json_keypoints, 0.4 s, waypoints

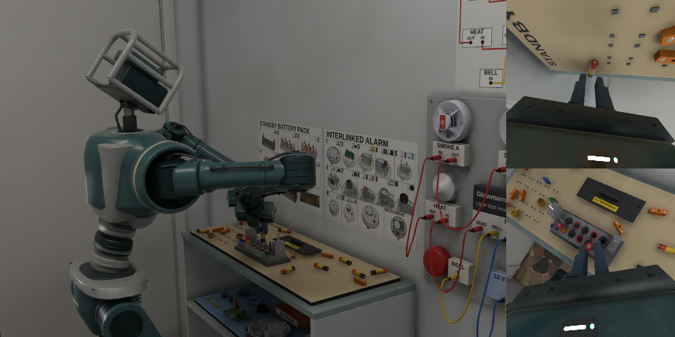R 405 -54 119, 46 43 -77, 68 -73 -1, 13. L 550 354 56, 19 57 -80, -95 31 -1, 18. Base. Camera -473 -1561 646, 48 85 -19, 87 -50 -3
{"right": {"points": [349.5, -106.0, 211.6, 393.5, -41.8, 118.8, 415.6, -65.8, 118.4]}, "left": {"points": [527.5, 284.7, 151.9, 532.2, 359.3, 56.1, 568.1, 347.8, 56.4]}, "base": [0.0, 0.0, 0.000]}

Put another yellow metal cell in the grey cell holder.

{"right": {"points": [355.3, -105.9, 202.0, 403.4, -47.1, 108.6, 417.3, -62.1, 108.5]}, "left": {"points": [526.2, 283.1, 142.9, 531.3, 357.7, 47.2, 567.1, 346.2, 47.5]}, "base": [-0.2, -0.1, 0.000]}
